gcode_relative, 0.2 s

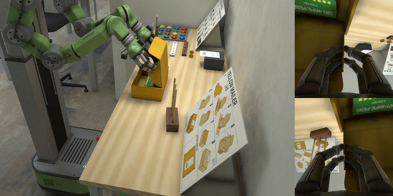R 573 -110 1027, 72 -9 -69, 13 99 1, 0, tips 18 -5 146, 18 7 146, -18 6 146, -18 -6 146. L 573 90 1027, 72 8 -69, -12 99 -1, 0, tips 19 5 146, 18 -7 146, -18 -7 145, -18 5 146. Base. Camera 738 -1127 1583, -15 80 -58, 98 19 2

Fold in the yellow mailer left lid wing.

T1 G91 G1 X-11.7 Y-0.1 Z-6.5 A0.2 B-6.6 C-0.1 S0.0
T2 G91 G1 X-12.4 Y-0.1 Z-5.9 A0.1 B-6.7 C0.0 S0.0
